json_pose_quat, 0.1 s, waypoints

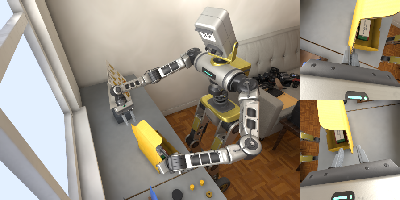R 584 -90 206, -12 59 -80, 99 15 -4, 40. L 535 222 156, 8 -59 -81, -99 -15 2, 2. Base. Camera 760 711 1000, -29 -73 -62, -90 42 -8
{"right": {"position": [0.584, -0.090, 0.206], "rotation": [0.251, -0.623, -0.715, -0.192], "gripper": 0.040}, "left": {"position": [0.535, 0.222, 0.156], "rotation": [0.209, 0.722, -0.618, 0.231], "gripper": 0.002}, "base": [0.000, 0.000, 0.000]}

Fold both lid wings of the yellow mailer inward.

{"right": {"position": [0.583, -0.085, 0.176], "rotation": [0.244, -0.616, -0.724, -0.192]}, "left": {"position": [0.535, 0.222, 0.157], "rotation": [0.207, 0.723, -0.618, 0.227], "gripper": 0.000}, "base": [-0.001, 0.000, 0.000]}
